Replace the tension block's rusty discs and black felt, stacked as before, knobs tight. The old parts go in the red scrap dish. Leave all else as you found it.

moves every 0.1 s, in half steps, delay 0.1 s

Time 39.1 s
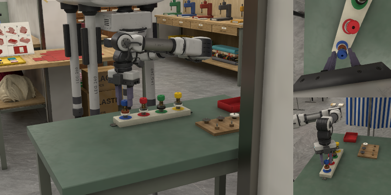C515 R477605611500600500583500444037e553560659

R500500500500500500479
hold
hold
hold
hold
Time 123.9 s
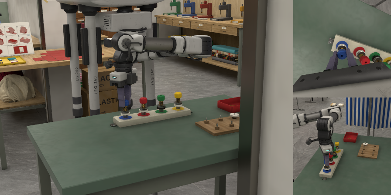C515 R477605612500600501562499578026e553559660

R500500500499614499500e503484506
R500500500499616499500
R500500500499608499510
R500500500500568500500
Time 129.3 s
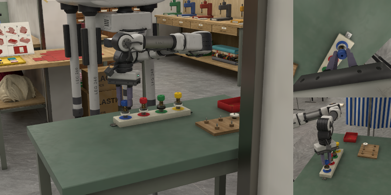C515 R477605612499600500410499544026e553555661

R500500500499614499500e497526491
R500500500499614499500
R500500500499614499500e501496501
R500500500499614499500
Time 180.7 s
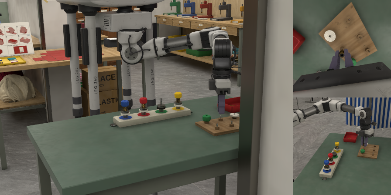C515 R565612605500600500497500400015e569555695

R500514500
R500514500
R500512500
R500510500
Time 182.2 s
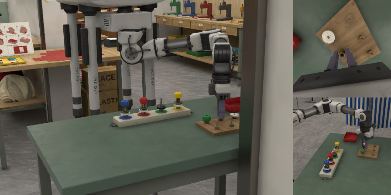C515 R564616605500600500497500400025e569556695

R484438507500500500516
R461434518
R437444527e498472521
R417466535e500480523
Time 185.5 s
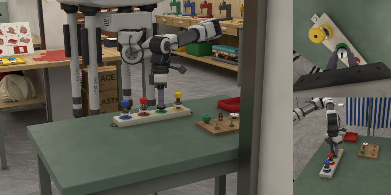C515 R511610627500600499496499400028e568546699

R500446500
R506452494
R513468488
R532486470
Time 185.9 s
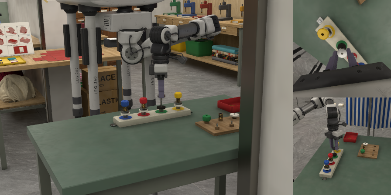C515 R512601627500600499496499400028e567543699

R551496452
R564500436
R571500429
R575500428
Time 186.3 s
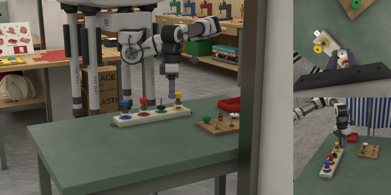C515 R523599616499600500496500400028e567543697

R575500428
R575500428
R575502428e490518455
R575508428e487522446
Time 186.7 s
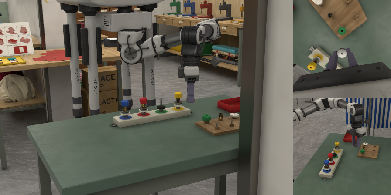C515 R539599601499600500496500400028e565546689

R572518428
R566538434
R558554445
R539546463
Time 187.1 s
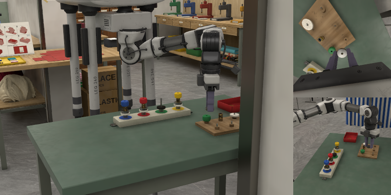C515 R553605587499600500496500400028e562551678

R520526481
R507512493
R503506497
hold
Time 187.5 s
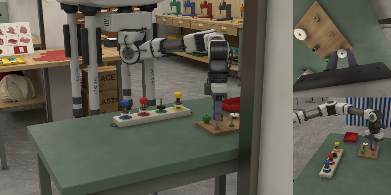C515 R558611583500600500496500400028e561555674

hold
R499500499
hold
hold
hold
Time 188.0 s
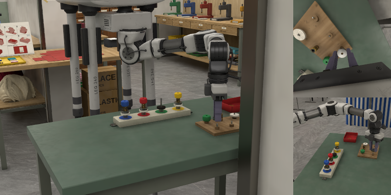C515 R558611583500600499496499400028e561555674

hold
R500504500
R500510500
R500514500
R500512500
R501512501
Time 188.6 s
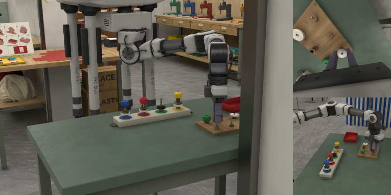C515 R558613583500600499496499400028e561556674

R501514501
R500516500
R500514500
R500508500
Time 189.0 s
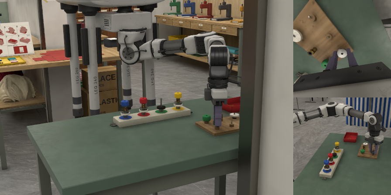C515 R558615583500600499496499400028e561557674

R500504500500500500510
hold
R500502500
hold
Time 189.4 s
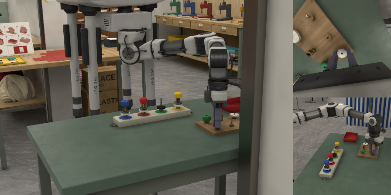C515 R558617583500600500496500400028e562558674

R500500500
hold
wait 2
R500490500
R499476501
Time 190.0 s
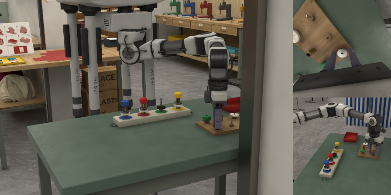C515 R558617583500600500496500400038e562558674

R490452510
R477434522500500500506
R455430543
R436442561
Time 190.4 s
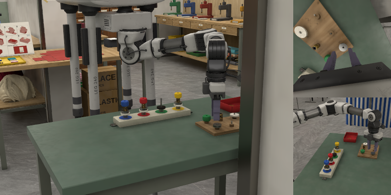C515 R555608585500600499496499400038e562553676

R425466572
R421488579
R419500580e516492551
R418502579
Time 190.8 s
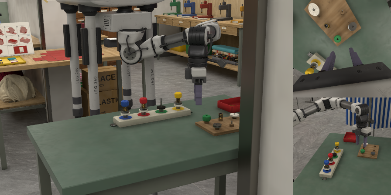C515 R541600599500600499496499400044e565546687

R418502579
R418500579
R419502578
R426504571
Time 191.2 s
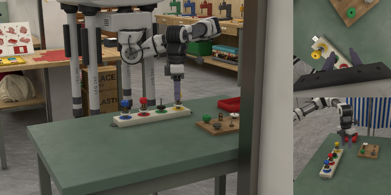C515 R523599616500600499496499400044e566543696

R447510551
R467522532e504510504
R484544515e507524496
R494560506
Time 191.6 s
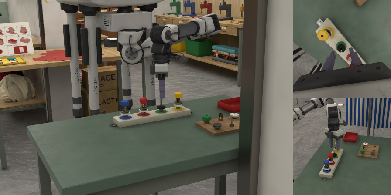C515 R512602627500600499496499400044e567542699

R499550501
R500532500
R499516499
hold
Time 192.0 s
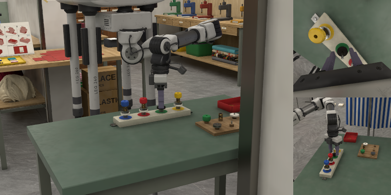C515 R511612628500600499496499400044e568547698

R500502500
R501502501500500500483
hold
R500500500
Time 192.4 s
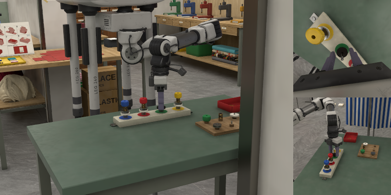C515 R511613628500600499496499400044e568547698

hold
hold
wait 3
R500492500
R500482500
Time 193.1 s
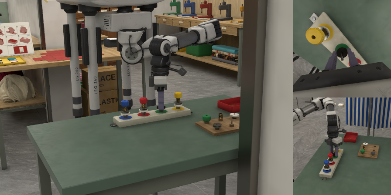C515 R511613628500600499496499400032e568547698

R500464500
R500448500
R503442500
R508444503
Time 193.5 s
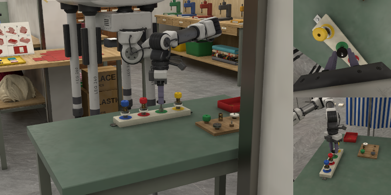C515 R511605628500600499496499400032e567544699

R528460509
R548480515e508508540
R569494520e513520554
R583498526
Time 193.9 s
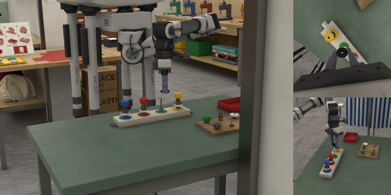C515 R517597629500600499496499400032e567542705

R590500527501500499500
R591502529
R591502529
R591500529
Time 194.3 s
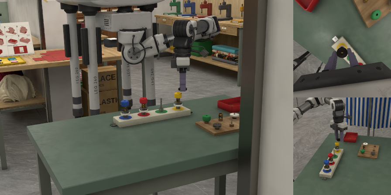C515 R535597635500600500496500400032e569545719

R591500529
R591500529e499520545
R590500527e499522540
R590500527
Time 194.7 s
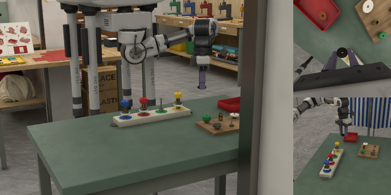C515 R554597641500600500496500400032e569549730

R591506529
R591514529
R590532527
R587550527
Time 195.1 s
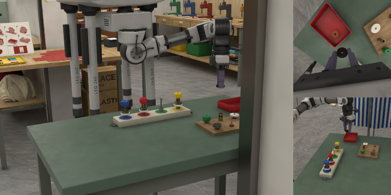C515 R574598647500600500496500400032e568553737

R579560524
R565558521
R541542514
R520522506
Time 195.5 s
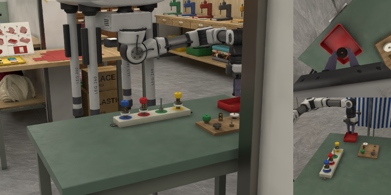C515 R590610652500600500496500400032e569559740

R508508500
R503504500
hold
hold
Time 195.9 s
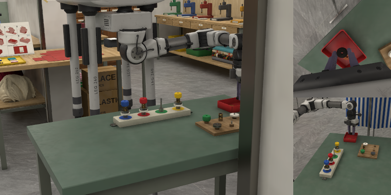C515 R593613653500600500496500400032e569561741

hold
R500500500
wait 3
R501506501
R501514501
R501528501
R500538500
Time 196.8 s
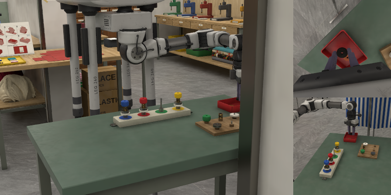C515 R593614653500600500496500400032e569561741

R501530499
R500518500
R501508501
R501506501500500500510
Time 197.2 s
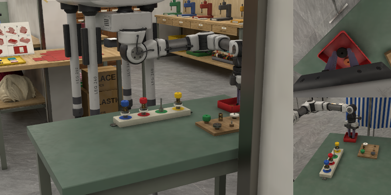C515 R593620653500600500496500400032e569564741

hold
hold
hold
hold
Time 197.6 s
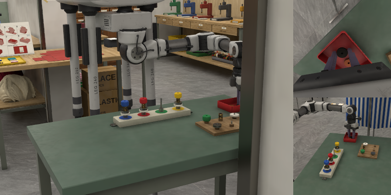C515 R593621654500600500496500400042e569565741

hold
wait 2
R499488499
R499476499
R499458496
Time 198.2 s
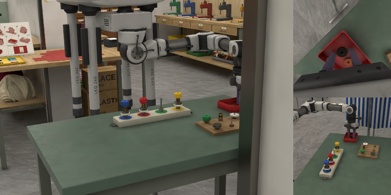C515 R593620653500600500496500400042e569564741

R495450489
R487462463
R477482436e513496444
R469496413
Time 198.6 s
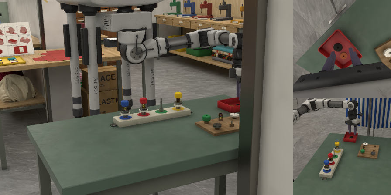C515 R591611648500600500496500400042e569560738

R465500400
R463500395
R463500395
R465500400
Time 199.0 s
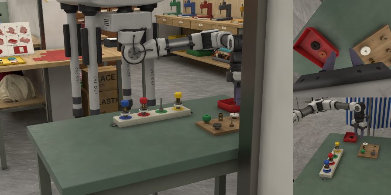C515 R584611627500600500496500400042e572559719

R469500413
R479500443
R489500471
R497500489
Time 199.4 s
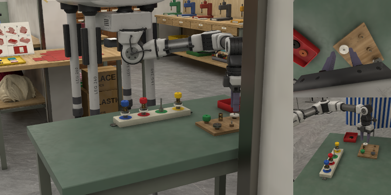C515 R578611612500600500496500400042e571559702

hold
R500500497
hold
hold
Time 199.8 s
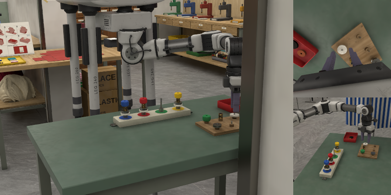C515 R578611610500600500496500400042e571559701

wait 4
R499506501
R499512501
R499524501
R500532500
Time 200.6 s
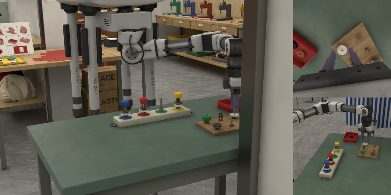C515 R578613611500600500496500400042e571559701

R500528500
R500516500
R500506500
hold
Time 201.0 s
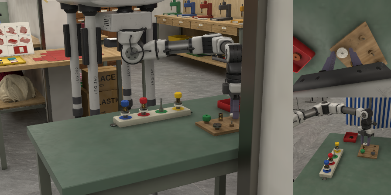C515 R578618611500600500496500400042e571562701

R500502500500500500485
hold
R500500500
hold
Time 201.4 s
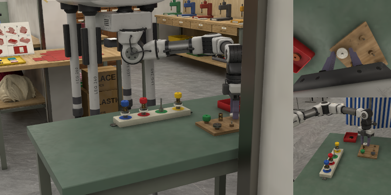C515 R578618611500600500496500400042e571562701

hold
hold
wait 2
R500490500
R500476500
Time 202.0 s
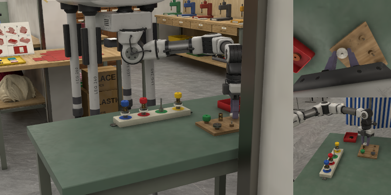C515 R578618611500600500496500400033e571562701

R493454501
R482436504
R456426512
R429428518
